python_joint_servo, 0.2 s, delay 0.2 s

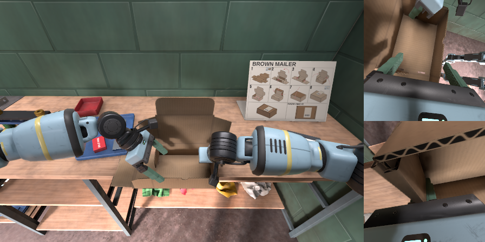R joints 95 31 -94 104 -133 77 -100, 536 -115 19, 45 -2 -89, 1 100 -2, 9. L joints 102 41 -93 101 107 -53 141, 475 68 82, -7 -61 -79, -100 1 7, 104. Torso joints 452. Base. Head 0 40. Camera 169 0 527, 77 0 -64, 0 -100 0
right.servo_j([1.667, 0.535, -1.639, 1.817, -2.315, 1.347, -1.744])
right.gripper.move(0.009)
left.servo_j([1.773, 0.708, -1.626, 1.758, 1.874, -0.925, 2.467])
left.gripper.move(0.104)
torso.move(0.452)
base.move(0.000, 0.000, 0.000)
head.move(0.001, 0.699)

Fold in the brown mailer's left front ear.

right.servo_j([1.659, 0.524, -1.653, 1.797, -2.329, 1.340, -1.754])
right.gripper.move(0.007)
left.servo_j([1.610, 1.041, -1.476, 1.923, 2.073, -0.869, 2.110])
left.gripper.move(0.092)
head.move(0.003, 0.699)
